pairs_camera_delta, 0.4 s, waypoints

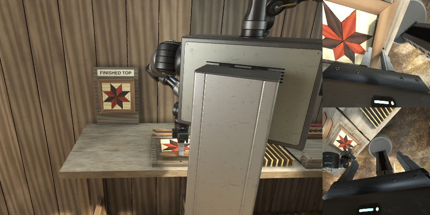R 364 -129 939, -2 94 35, 89 18 -43, 110. L 94 209 1125, -2 94 35, 6 35 -94, 26. Base. Camera 654, 2 -94 -35

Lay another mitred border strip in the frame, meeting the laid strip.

R: position x=+0 y=+0 z=+0 | L: position x=-3 y=+15 z=+7 grip=-26 | base forward=+0 left=+0 turn_left=+0.0
